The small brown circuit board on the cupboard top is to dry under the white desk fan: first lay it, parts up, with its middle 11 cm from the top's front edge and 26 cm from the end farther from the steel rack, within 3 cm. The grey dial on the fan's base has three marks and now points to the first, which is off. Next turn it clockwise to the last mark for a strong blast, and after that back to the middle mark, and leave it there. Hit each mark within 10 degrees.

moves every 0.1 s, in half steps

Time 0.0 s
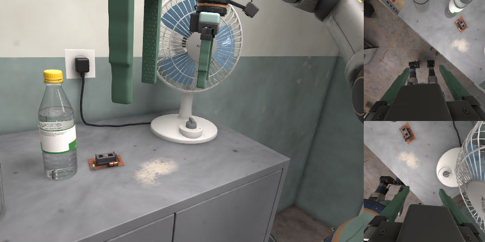C521 R515535402500600501516499599080e584486416 L488523325501600500516500599080e512475258

hold
R500510502501502504500
R499524506503504512500
R498542511504506520500
R496554511506508525496
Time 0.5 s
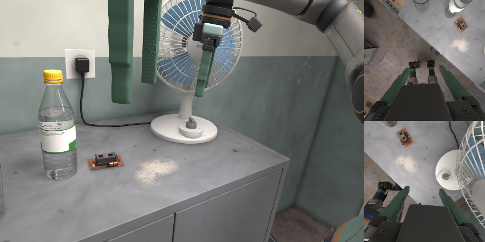C521 R515542404490599504520498598076e588492419 L488523325501600500516500599080e512475258

R494558510507510529500
R492552508506510527500
R486548503508508525500
R479548499508508527500e477670505
R475546498508510527497
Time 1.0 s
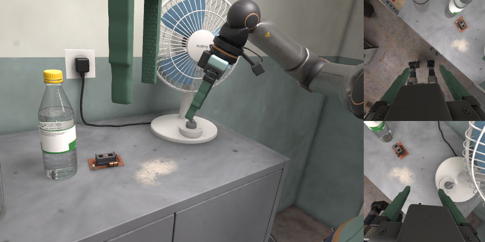C521 R511556405464593512529499596073e590529425 L488523325501600500516500599080e512475258

R473542498506514525500
R467536491505516521497
R468526487503518512500
R475518489500520502500e480460511
R480514492497520497500e462480505
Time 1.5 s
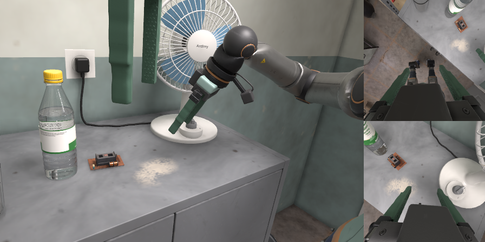C521 R503563403457588521545500590070e588537424 L489523325501600500516500599080e512476258

R470514486495524497500
R458514477497528495495e401562479
R445512467497530495500e384546469
R439506465497532495500e388518466
R436504461497532497500e393502463
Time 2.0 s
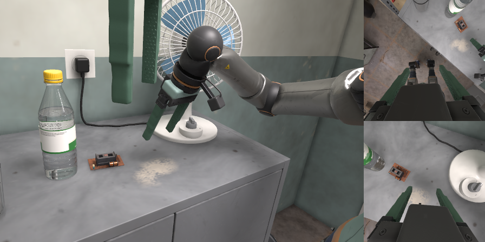C521 R490566396468590528568501573065e562546418 L489523325501600500516500599080e512475258

R433502460497532497495e401488461
R433502460497532495500e409472461
R433502460497532497500e416464457
R441502464498528498500e433470460
R450502470498524498500e446476463
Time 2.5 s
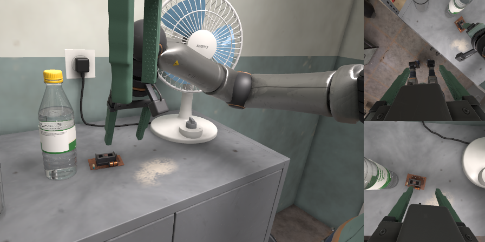C521 R472567386480592534586500551060e538539407 L488523325501600500516500599080e512475258

R466502479498516498500e463484472
R478502486498510498497e477490481
R488500492e490492492
hold
hold
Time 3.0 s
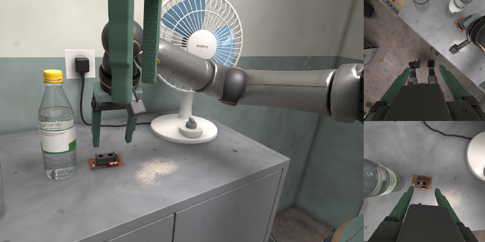C521 R468567383484593534590499545057e532536402 L488523325501600500516500599080e512476258

hold
hold
hold
R489518507500504500500e500498500
R480538511500506500500e500492502
R479548515500504500500e501490504
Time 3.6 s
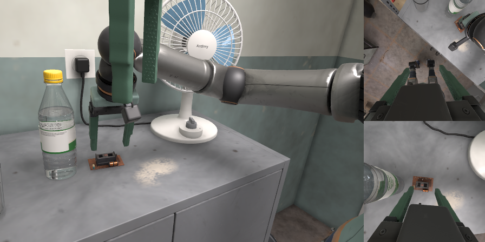C521 R466571384484593534591500543057e532535402 L489523325501600500516500599080e512475258

R483550516500502500500e505500505
R491538512e505506503
R496526509
R499512504
R500504502
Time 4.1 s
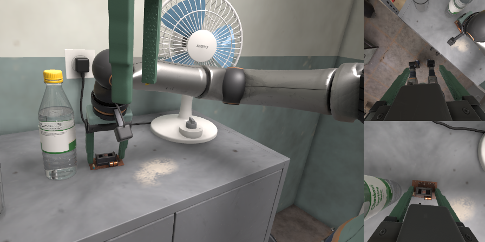C521 R463580388485593534591500542057e532536403 L488523325501600500516500599080e512475258

hold
R500500500500500500478
hold
hold
hold
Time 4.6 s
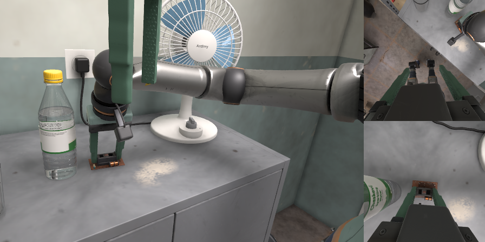C521 R463580388485593534591500542041e533536403 L488523325501600500516500599080e512475258

R500498500
R502488500
R506474501500500500493
R511462502500500500504
R513456503e502474508
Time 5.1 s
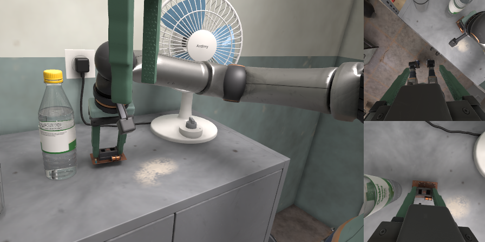C521 R464576388485593534591500542041e533534404 L488523325501600500516500599080e512475258

R507470503e504478507
R502490502
hold
hold
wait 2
R523498503500492500500e521494520
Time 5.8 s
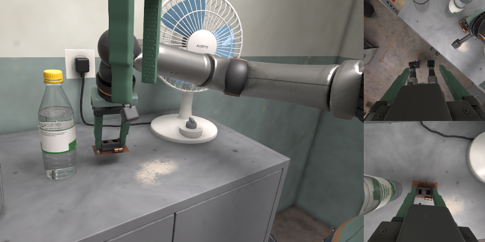C521 R466571388485593534591500542041e533531405 L488523325501600500516500599080e512475258

R549498507500482500500e547484543
R573498514498474500500
R588498517498468500500
R596498517500464500500
R598498517500464498500
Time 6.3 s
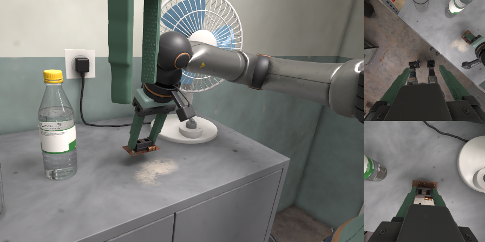C521 R483571391476592530580501561041e554529419 L488523325501600500516500599080e512476258

R596498517500464498500
R594498516500464498500
R583504512500466498500
R568514511500470498500
R547536508498482500500
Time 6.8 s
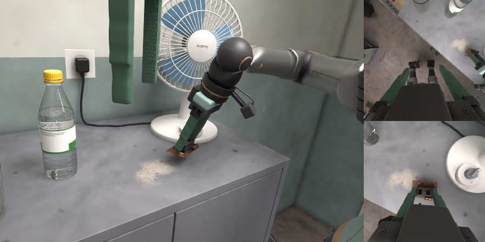C521 R509572395468593520553500585041e584524426 L489523325501600500516500599080e512476259

R528552504
R513540501
R504520501
R500508502
R500504502500500498500
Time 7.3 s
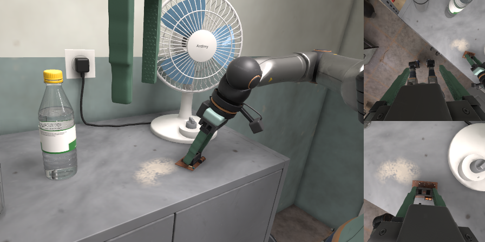C521 R513580396467592519551501586041e590523426 L489523325501600500516500599080e512476259

hold
hold
R500500500500500500500
hold
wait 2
R498500500500500500513
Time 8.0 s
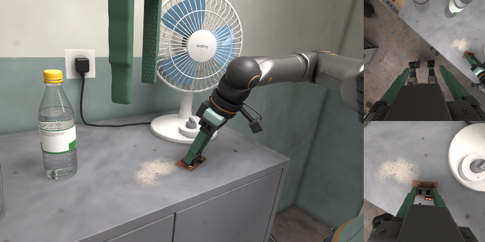C521 R513580396467593519551500586041e590523426 L488523325501600500516500599080e512476258

hold
hold
hold
R502492500
R506474499
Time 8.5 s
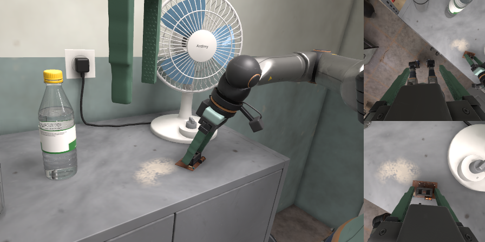C521 R513579396467593519551500586054e590523426 L488523325501600500516500599080e512476258

R508456500
R513444511501498504500
R514446526505496511500
R513466538508492519500
R511484549510488524497
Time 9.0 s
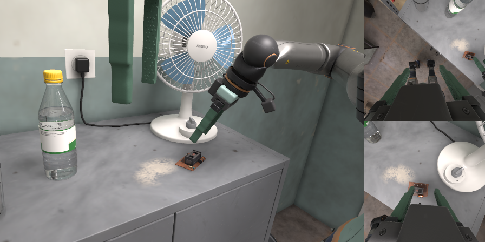C521 R516567402457588521547501589054e601519424 L488523325501600500516500599080e512476259

R512492555510486526500
R513492559512486528500
R514492560512486528500e596484445
R513492559510488526500e580494447
R512492561511488528500
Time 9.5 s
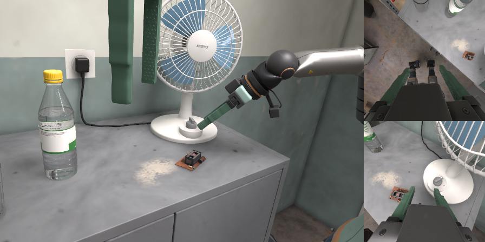C521 R520565418434572523535502594051e628513411 L488523325501600500516500599080e512476259

R513492557510488526497
R513492546509490523500
R508494537508492517500
R506496525505494511500
R504496516504498507500
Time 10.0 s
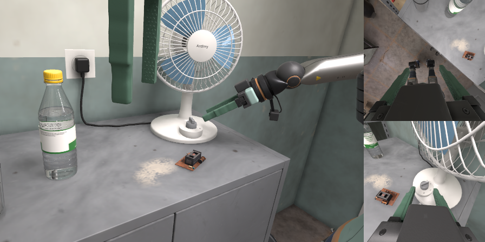C521 R522564428422558522527500596048e637510402 L488523325501600500516500599080e512476259

hold
hold
hold
R482512504500498500500
R465524510
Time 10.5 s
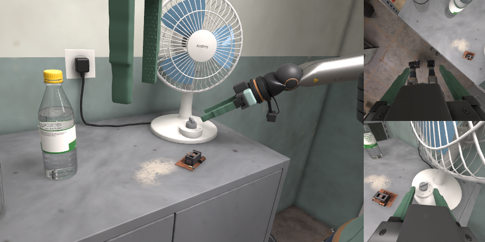C521 R521564429421557522526500596048e636511403 L489523324501600500516500599080e512476259

R456532512
R458530512
R469522509
R483512506
hold
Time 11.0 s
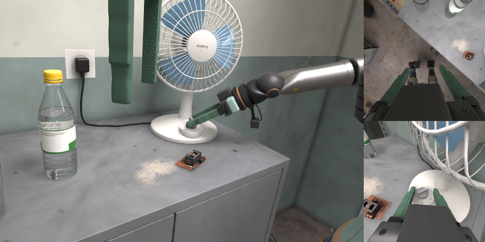C521 R512571432421557521526500597048e627518411 L488523325501600500516500599080e512476259

hold
R500500500
R500500500500500500472
hold
hold
hold
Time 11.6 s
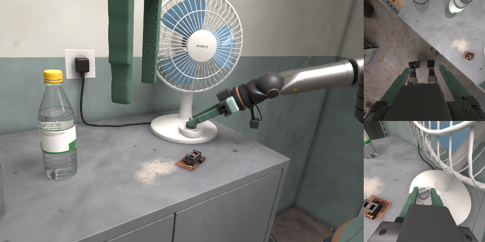C521 R512571431421557521526500597034e627518412 L488523325501600500516500599080e512476259

R501500506
hold
hold
hold
R501500506500510500500
R502500508500524498500
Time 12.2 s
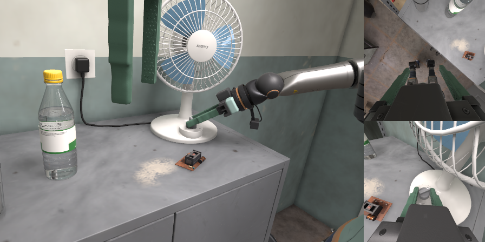C521 R512571431422557525531500595031e627519412 L488523324501600500516500599080e512476259

R502500508500536498500
R502500508500538500500
R502500508500538500500
R502500508500540500500
R502502508500540500500
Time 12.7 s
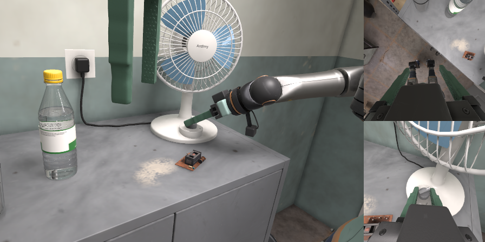C521 R512571432435557551562501579031e621527416 L488523324501600500516500599080e512476259

R502502508500540500500
R502500508500540498500
R502500508500538498500
R502502508500538500500
R502502508502538500500
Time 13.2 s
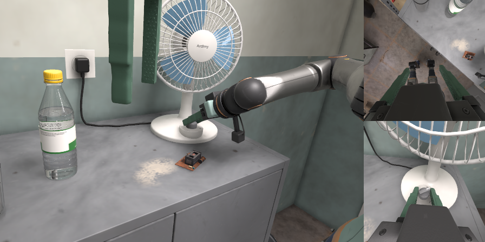C521 R513571432457558570586501552030e602526424 L488523324501600500516500599080e512476259

R502502508502538500500
R502500508500538500500
R504500507500538500500
R504500507500538500500
R504500507500540500500
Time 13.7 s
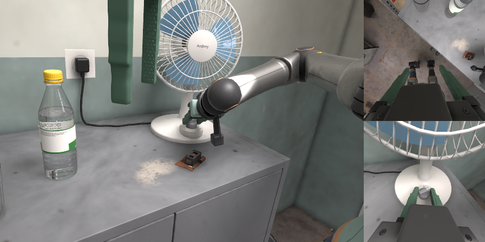C521 R513571432484558580598501519030e581523426 L488523324501600500516500599080e512476259

R504500507500540500500
R503500505500538500500
R503502505502538500500
R503502505502538500500
R503500505502538500500
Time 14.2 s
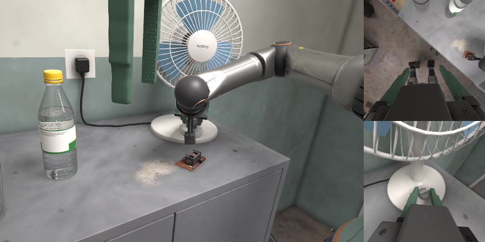C521 R514571432513558580599501484030e565521423 L489523324501600500516500599080e512476259

R504500507500538500500
R504500507500540500500
R503500505500538500500
R503500505502536500500
R503500505502536500500
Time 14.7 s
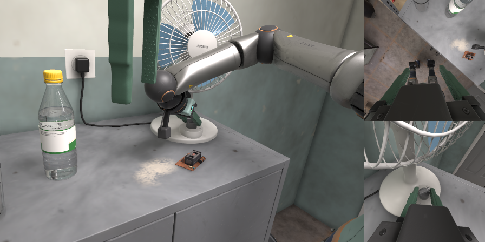C521 R514571432540559570587500450030e552513418 L488523324501600500516500599080e512476259

R503500505502538500500
R503500505502538500500
R503500505500536498500
R503500505500528498500
R501500506502514500500
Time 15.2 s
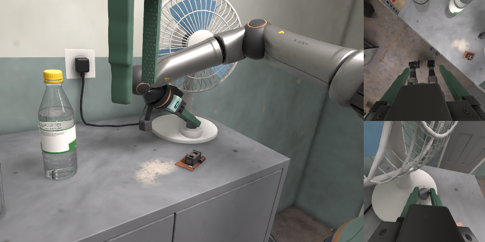C521 R515571432560559554568499426030e544510413 L488523324501600500516500599080e512476259

hold
hold
Re497492497
hold
hold
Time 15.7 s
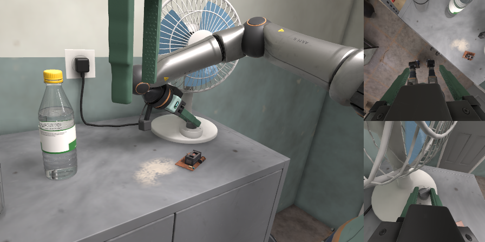C521 R515571432560559554567499426030e543509412 L489523324501600500516500599080e512476258

hold
hold
hold
hold
hold
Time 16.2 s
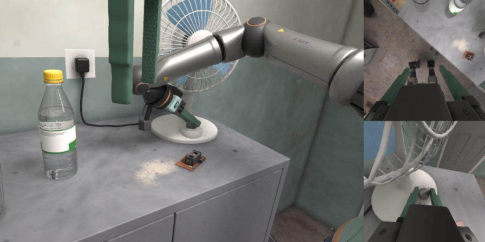C521 R515571432560559554567499426030e543509412 L489523324501600500516500599080e512476258

hold
hold
hold
hold
hold
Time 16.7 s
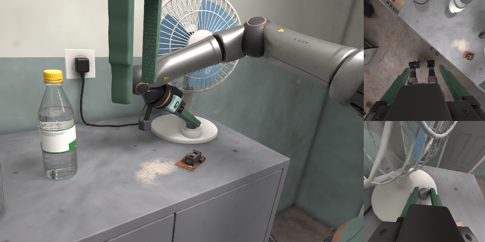C521 R515571432560559554567499426030e543509412 L489523324501600500516500599080e512476258

hold
hold
hold
hold
hold
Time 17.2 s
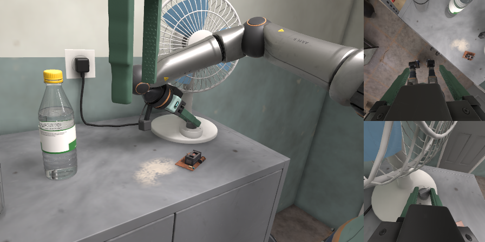C521 R515571432560559554567499426030e543509412 L489523324501600500516500599080e512476258

hold
hold
hold
hold
hold
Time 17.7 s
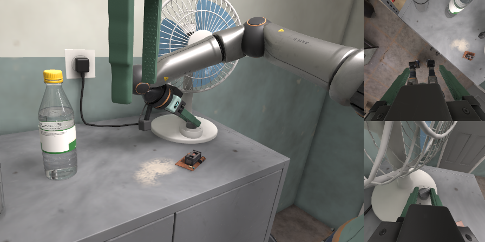C521 R515571432560559554567499426030e543509412 L489523324501600500516500599080e512476258

hold
hold
hold
R501500506500496500500
R499500506500484500500
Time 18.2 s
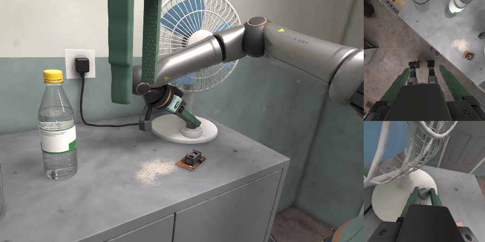C521 R515571432558559556569499428030e544509412 L488523324501600500516500599080e512476258

R499500506500472500500
R499500506500466500500
R497500507500466500500
R497500507500466498500
R497500507500466498500
